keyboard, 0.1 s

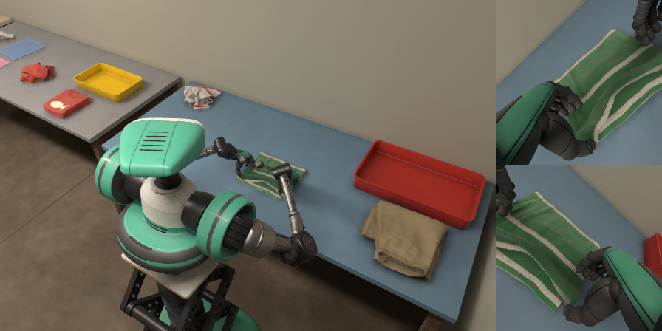R 117 1239 1184, -6 100 3, 43 0 90, 55, tips 15 12 124, 21 82 125, 4 82 125, -13 83 121, -28 85 109. L -48 1240 1284, 5 100 -5, -69 -1 -73, 56, tips 15 -12 124, 21 -82 126, 4 -82 126, -13 -83 122, -27 -85 109. Base. Camera 1296, -2 68 73, 100 3 0

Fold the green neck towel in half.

R> f9 w1 x1 L> f9 w1
